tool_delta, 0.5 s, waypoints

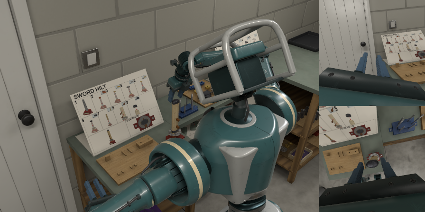R 62 718 1174, -20 95 23, 77 0 64, 49. L -251 828 766, -52 -29 80, 73 34 59, 25. Base. Camera 1791, -1 55 84, 100 1 0

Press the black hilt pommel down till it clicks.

R494500509500509500500 L500500500500500500500 B500500500
